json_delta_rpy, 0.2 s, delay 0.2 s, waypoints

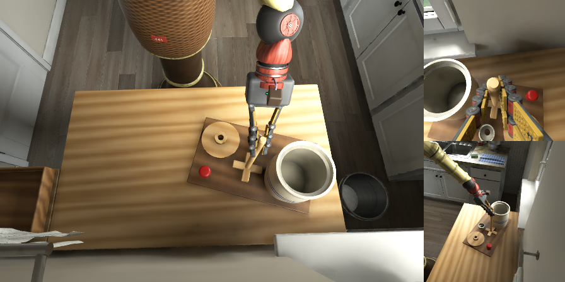R 629 399 278, 60 7 -79, 11 -99 -1, 16. Camera 815 314 828, -31 -6 -95, -16 99 -1

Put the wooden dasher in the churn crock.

{"arm": {"position": {"x": -1.7, "y": -8.8, "z": 91.4}, "rotation": {"roll": -0.2, "pitch": 0.0, "yaw": -0.9}, "grip": 0.00}}
